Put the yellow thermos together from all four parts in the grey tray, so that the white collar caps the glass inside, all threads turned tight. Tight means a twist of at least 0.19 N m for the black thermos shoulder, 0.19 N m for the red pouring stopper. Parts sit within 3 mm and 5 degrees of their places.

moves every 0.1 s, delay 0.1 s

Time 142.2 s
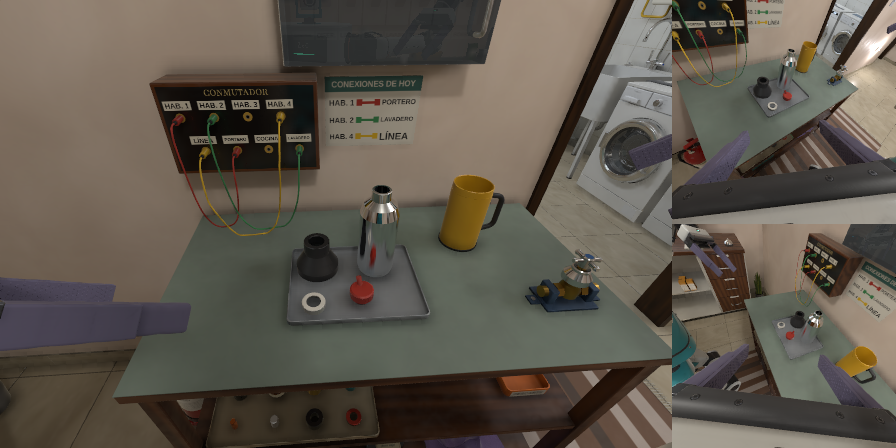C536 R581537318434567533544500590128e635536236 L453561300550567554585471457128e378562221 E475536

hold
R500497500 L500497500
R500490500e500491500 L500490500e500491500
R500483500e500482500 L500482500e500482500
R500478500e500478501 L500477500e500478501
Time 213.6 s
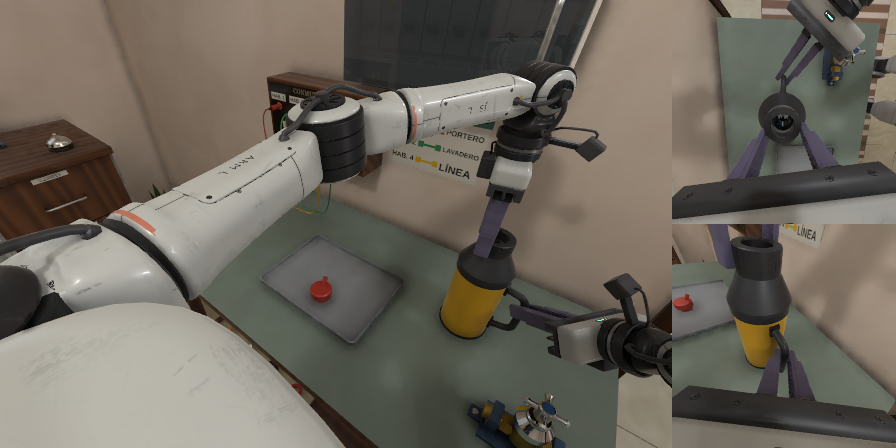C537 R590622344483562577598501522014e598571218 L570593358500600498453498412058e498534335 E548537

L501504493
R496499504 L501504494497501501500
hold
hold
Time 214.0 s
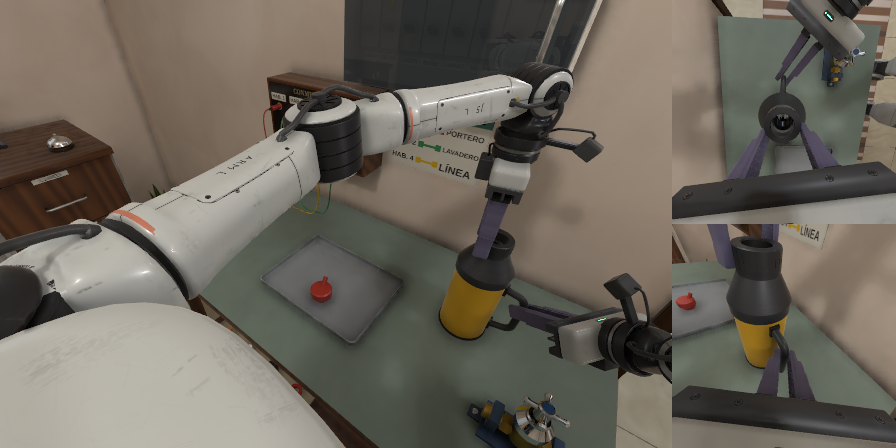C537 R590623344481562576597500524014e598571218 L569593357500600498454498411057e498534336 E548537

hold
hold
L501504494497502501517
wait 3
L501504496
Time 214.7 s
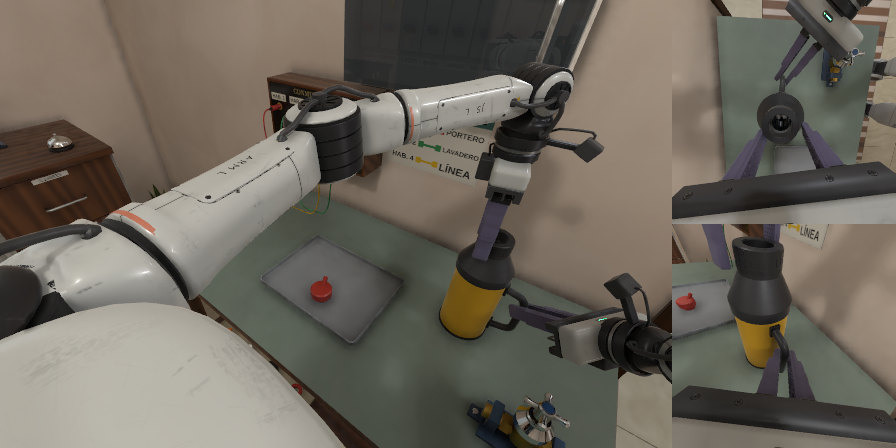C537 R590623344481562576597501524014e598571219 L569593357500600497454497411065e498534336 E548537

L500503497498501500500
L496500499499500500500
L491499500499499500500
L482499502499495501500
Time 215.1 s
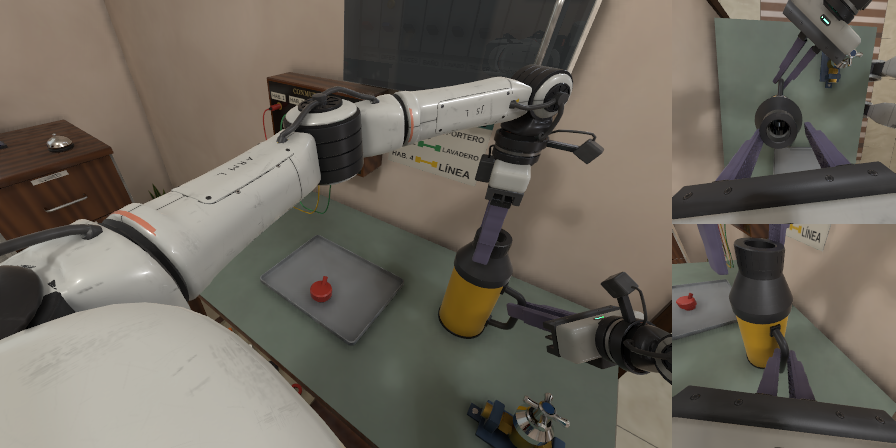C537 R589622345481561577597500525014e597571219 L569594356500600496454496411075e498534336 E548537

L470500506499488501500
L458505509500480501500
L451511510500473501500
L448517510500468501500
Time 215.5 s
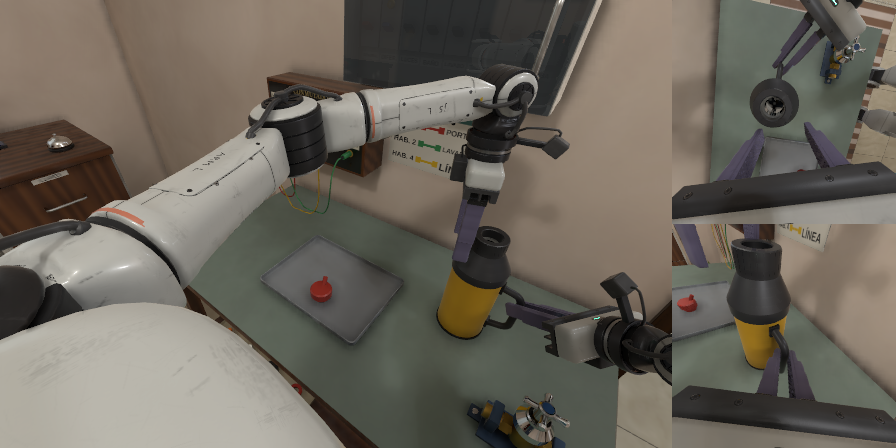C537 R588623345480561577597501525014e597571219 L557594359500600496470496405074e484535343 E548537

R500500500499500499500 L447521510500465502500
L447524510499464502496
L449526510500464502500
L449527510500464502500
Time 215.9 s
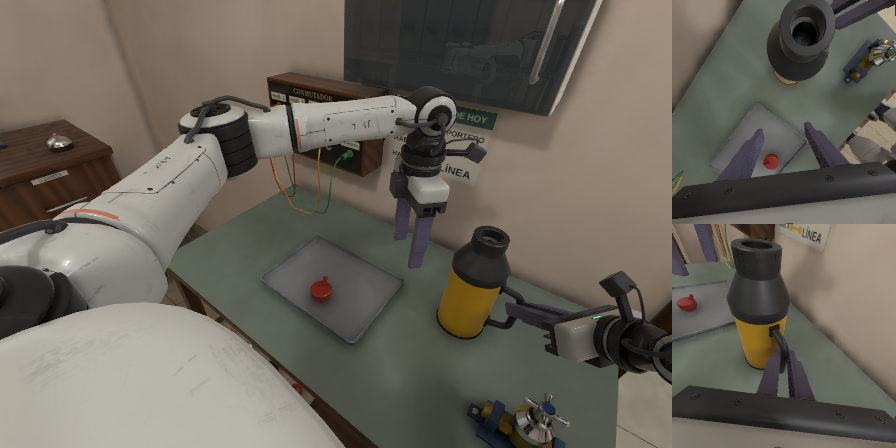C537 R588622345480561577597500525014e597571219 L533603363501600496522496402074e460540347 E548537

L450527509500464502500
L451529509500464501500
L452531509500465501500
L456531508500468502500
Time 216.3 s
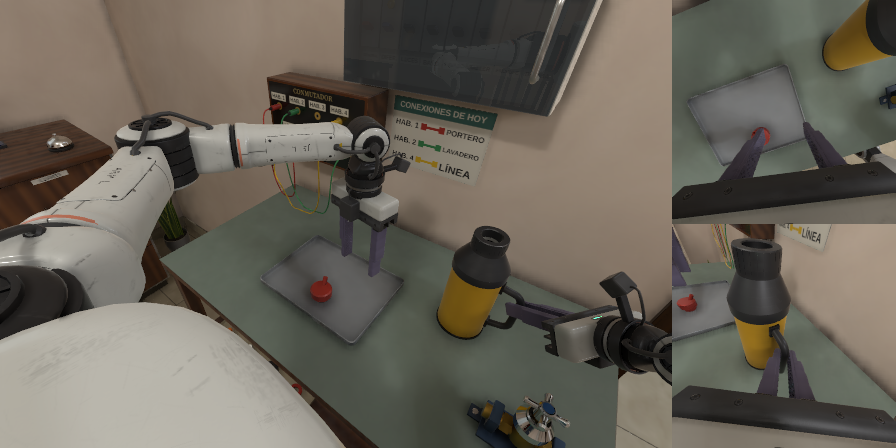C537 R588622345480561577597500525014e597571219 L511616367501600497570498429070e440544345 E548537

L463529507500473502500
L473523505500480501500
L483517503500488501500
L491510502500494501500
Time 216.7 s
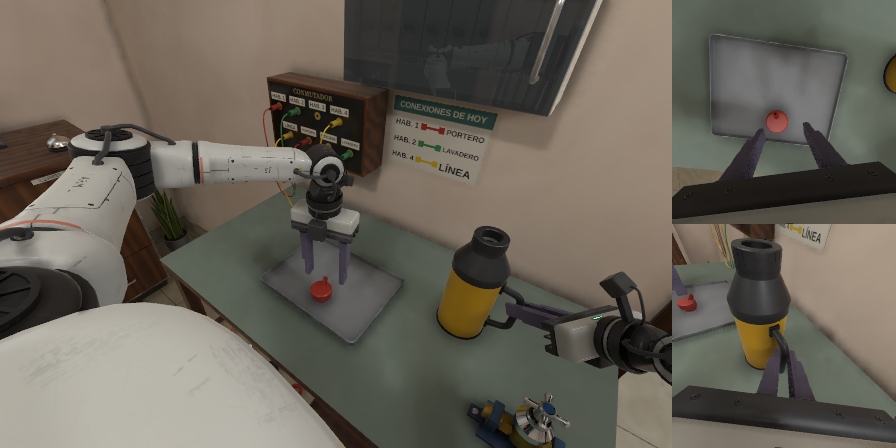C537 R588622345480561577597500525014e597571219 L495628370500600497593499464070e428546341 E548537

hold
hold
hold
L500503501501500500500
L499508503503499499500
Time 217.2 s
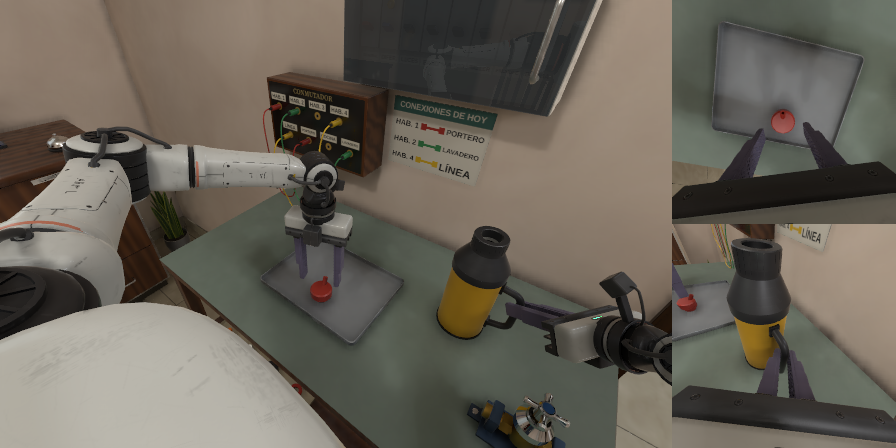C537 R588622345480561577597500525014e597571219 L492631371499600497595500469070e427546341 E548537

L499516504503499499500
L499522504502499500500
L499523502e505502502
L499520501501500500460
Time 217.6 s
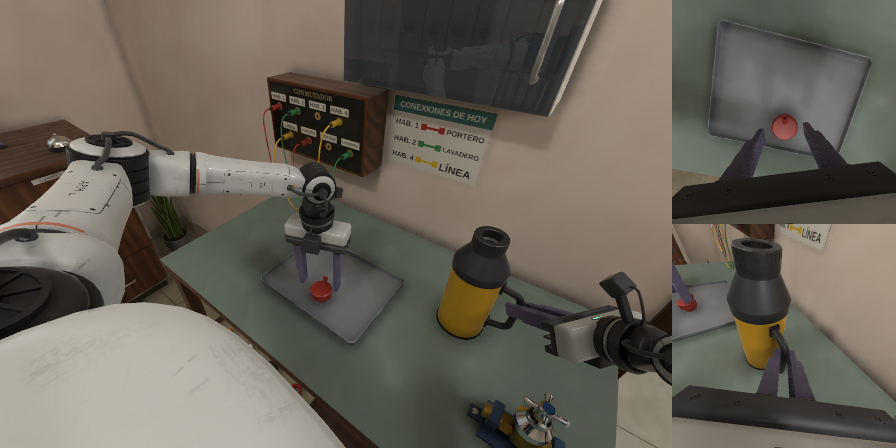C537 R588622345480561577597500524014e597571219 L492637372500600500596500471070e428548341 E548537

L500512501501500499460
L500507500500500500460
L500503500
hold
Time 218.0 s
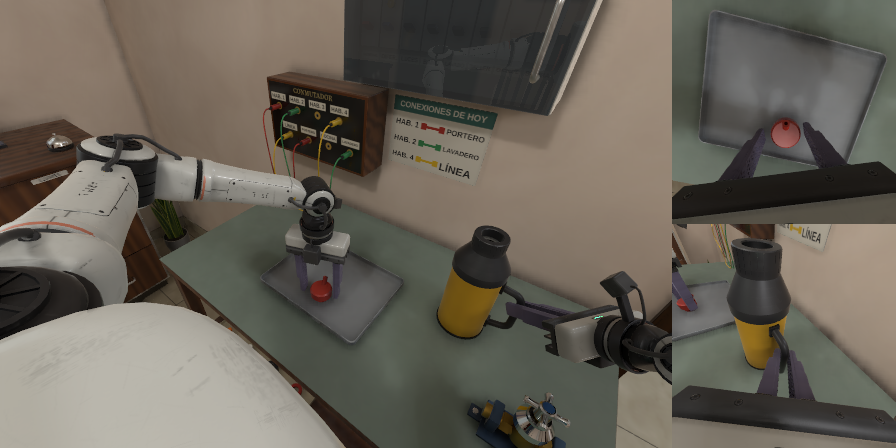C537 R588622345480561577597500524014e597571219 L492643373500600501596500471070e429548342 E548537

L500500499500500500460
L500500500500500500490
L500500500500500500490
L500500500500500500490
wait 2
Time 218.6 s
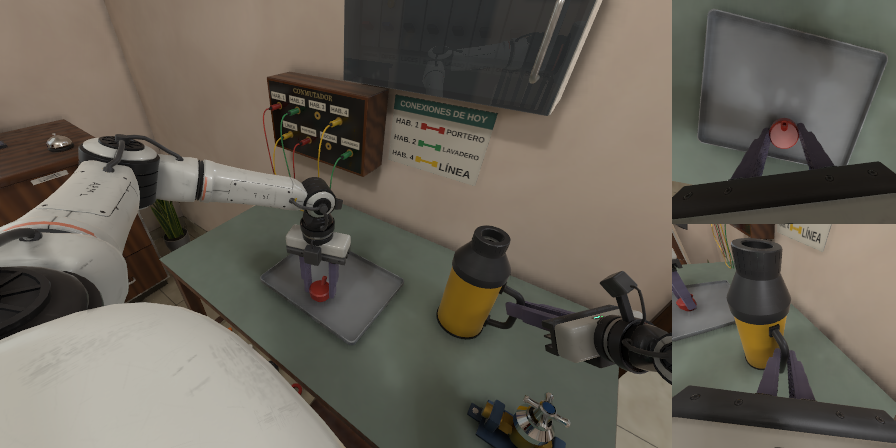C537 R588622345480561577597500524014e597571219 L492644373500600501596500471050e429548342 E548537

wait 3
L500494500500499500500
L500487500500498500500
L503477499500495500500
L507467499500492500500
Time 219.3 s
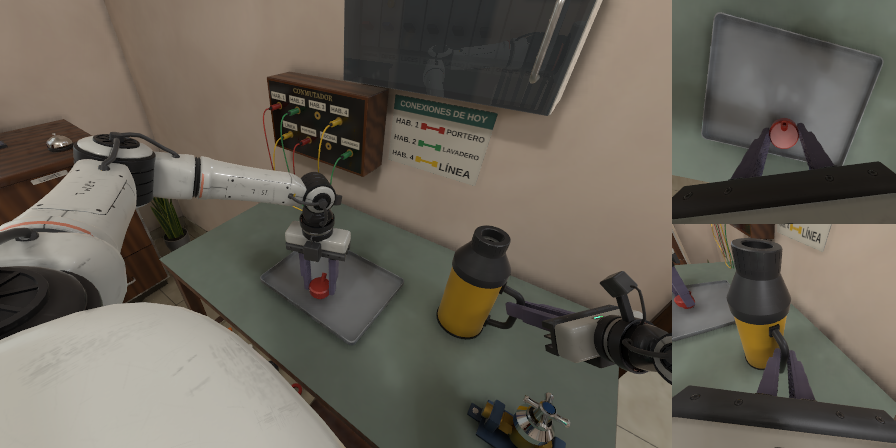C537 R588622345480561577597500525014e597571219 L492641373500600501596500472050e428547341 E548537

L513460498500486500500
L518457496500481500500
L524458495499477500500
L530461494499475500500
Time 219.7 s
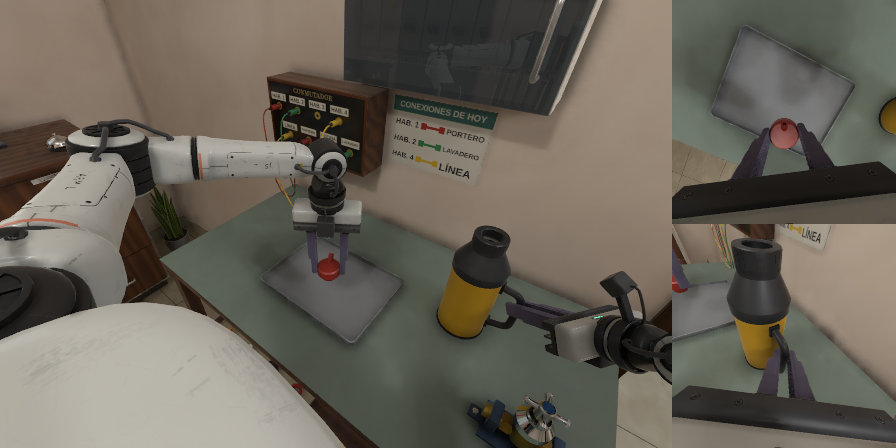C537 R588622345480561577597500524014e597571219 L499622371500600502600500497050e429544342 E548537

L534464494500475501500
L536466493500474500500
L537468492500474500500
L539470492500474500500e536489507
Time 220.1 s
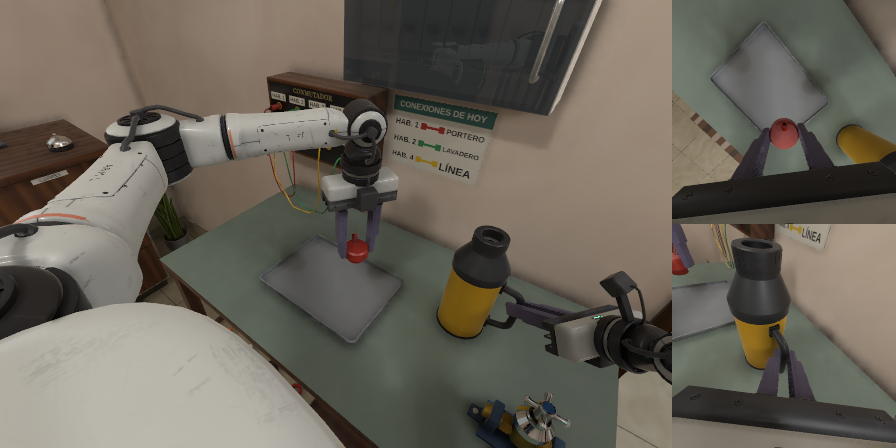C537 R588622345480561577597500524014e597571219 L514606368500600501593500536050e440542346 E548537

L541472492500474500500e540487504
L542473492500474499500
L542474492500474499500
L543475492500475500500
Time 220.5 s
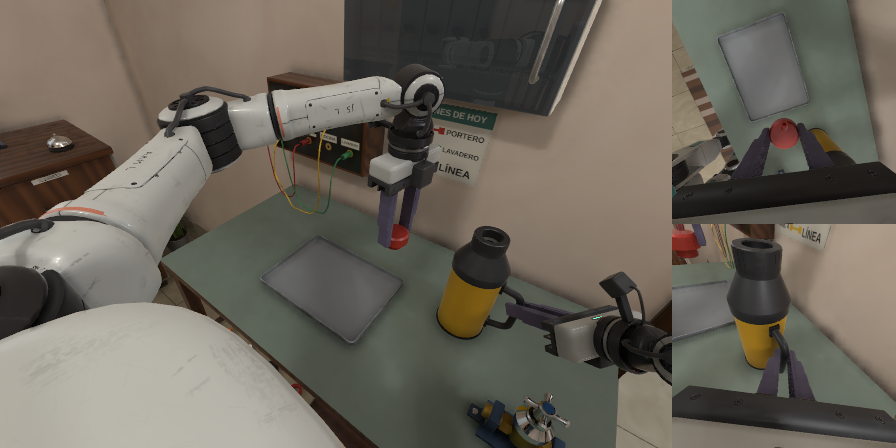C537 R588622345480561577597500524014e597571219 L532593364500600500572500570050e457537347 E548537

L544477492500475500500
L545479491501474499500
L545481491501474499500
L545485492500476499500
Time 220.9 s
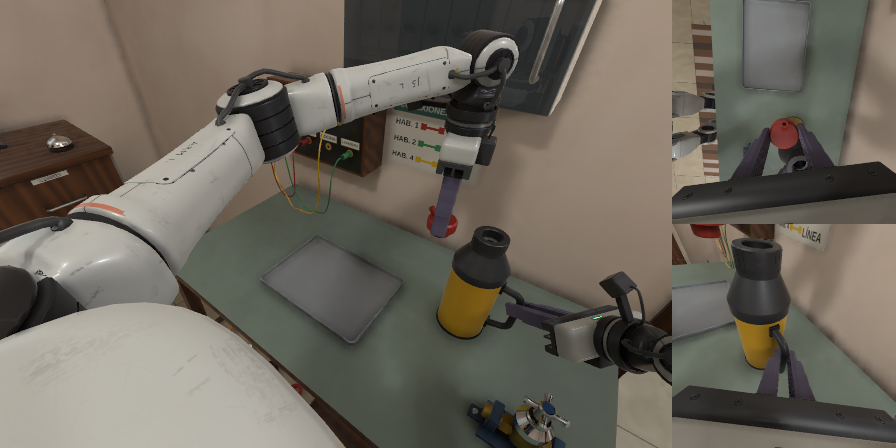C537 R588622345480561577597500524014e597571219 L552583360499600500539500592050e478532344 E548537

L541490493500479499500
L535495493501484500500
L524499496501490500500
L514501498501495500500
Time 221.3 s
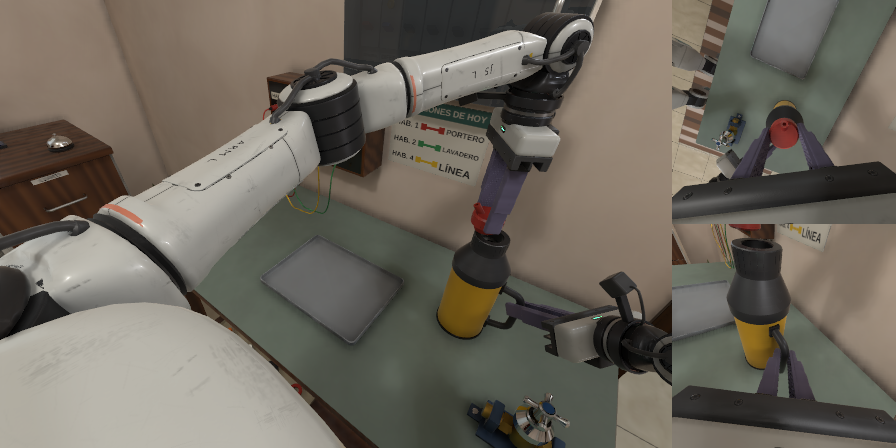C537 R588622345480561577597500524014e597571219 L567579357499600499513501599050e498528335 E548537

L506501500500498500500
L502500500500499500500
hold
hold
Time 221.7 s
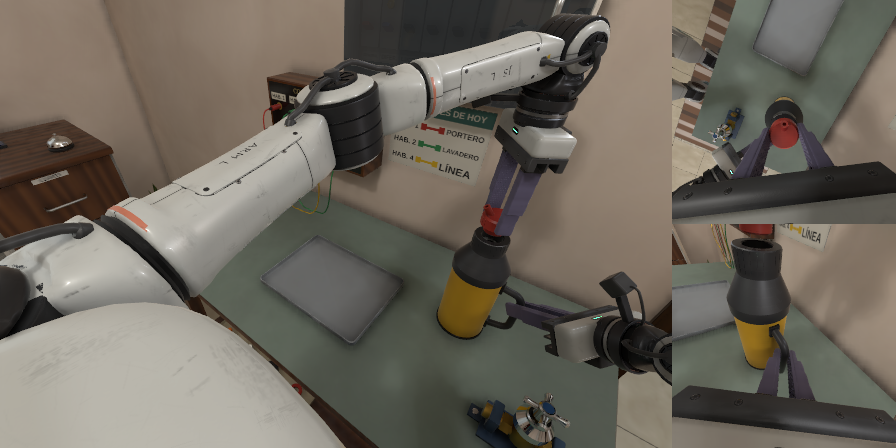C537 R588622345480561577597500524014e597571219 L571580357499600500507500600050e503527332 E548537

hold
hold
L500502500
L501503499
L501503499
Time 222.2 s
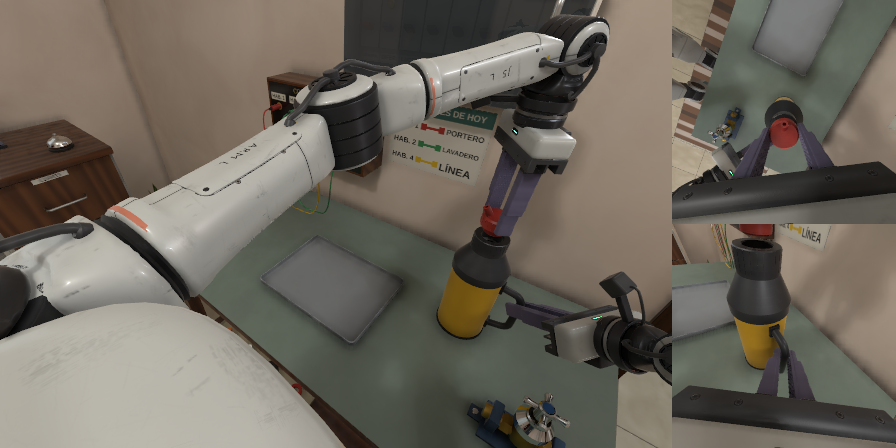C537 R588622345480561577597500524014e597571219 L571580357499600500507500600050e502527332 E548537

L501503499
L501504500
L500505500
L500506500
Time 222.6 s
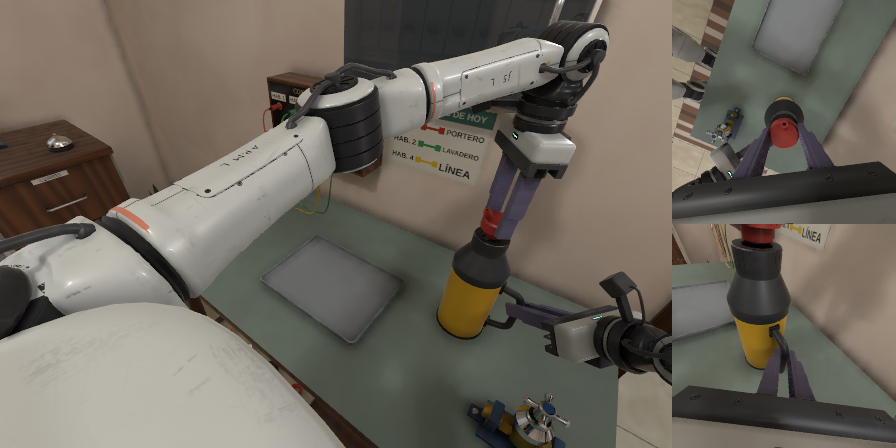C537 R588622345480561577597500524014e597571219 L572581356499600500507500600050e503528332 E548537

L500506500
L500505500
L500503500
hold
hold
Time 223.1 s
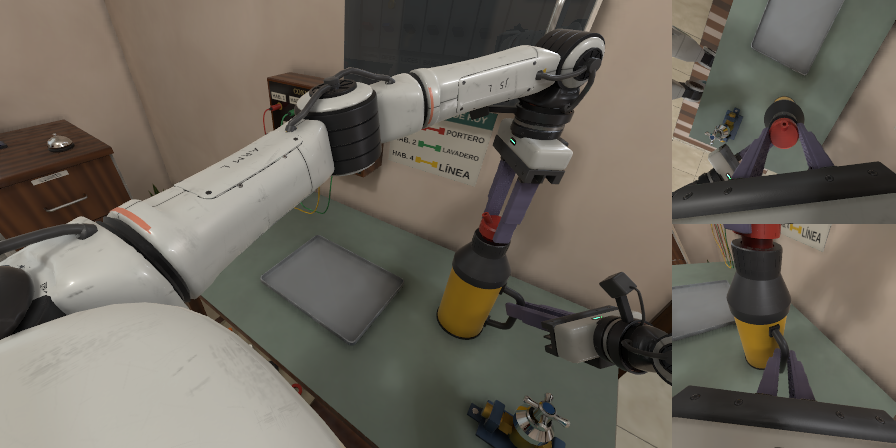C537 R588623345481561577597500524014e597571219 L572583357499600500507500600050e502529333 E548537

L500503500500522500500
L500504500500544500500
L500504500500551500500
L500504500499552500500
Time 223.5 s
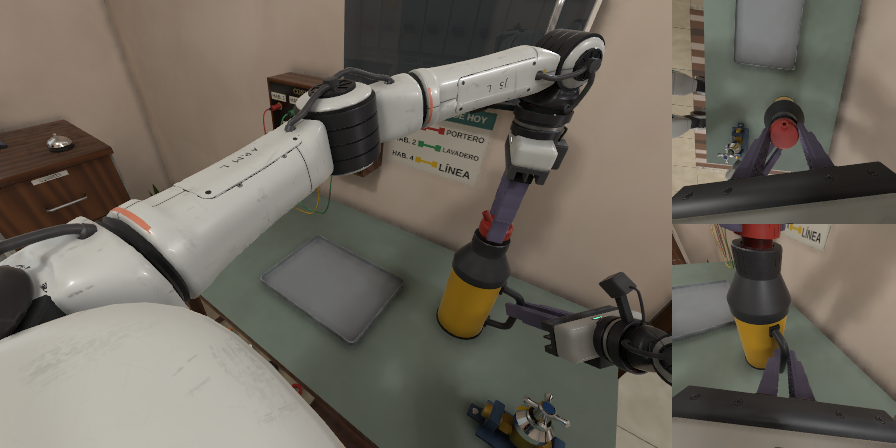C537 R588623345481561577597500524014e597571219 L572583357499600500539500592050e502529333 E548537

L500504500499553501500
R500499500499500499500 L500504500499553500500
L500504500499552500500
L500504499499552501500
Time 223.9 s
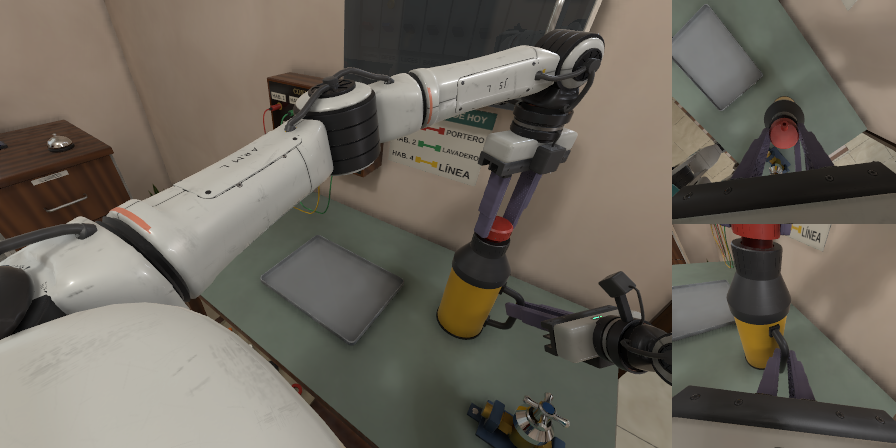C537 R588622345481561577597500524014e597571219 L572584357500600500596500528050e502529333 E548537

L500504499499552501500
L499504499499552501500
L499504499499552501500
L499504499499553501500
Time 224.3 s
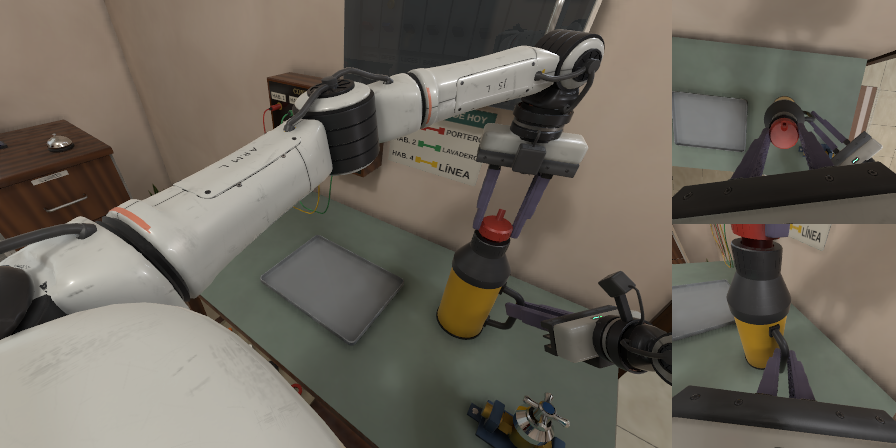C537 R588622345481561577597500524014e597571219 L572584357500600501587500451050e502529333 E548537

L499504499499553501500
L499504499499552502500
L499504500499552502500
R501500500 L499504500499552501500
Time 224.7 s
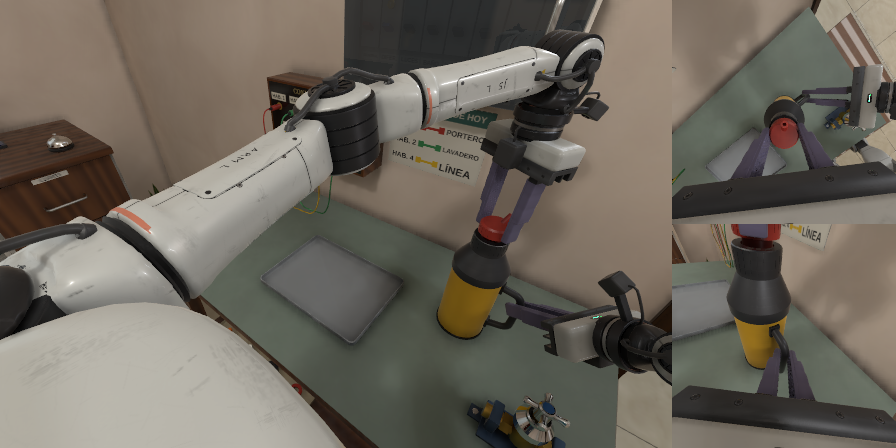C537 R588622345481562576597500524014e597571219 L572584357500600500526500404050e502529333 E548537

L499504500499552501500
L499504500499552501500
L499504500499552501500
L498504500499552501500
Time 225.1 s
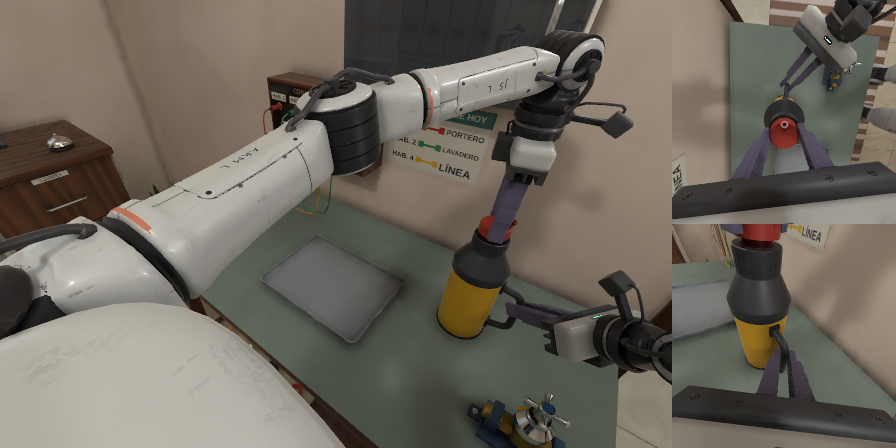C537 R588622345481562576597500524014e597571219 L572584357500600500450500413050e502529333 E548537

L498504500499552501500
L499504500500552501500
L499504500500552502500
L499504501499553502500
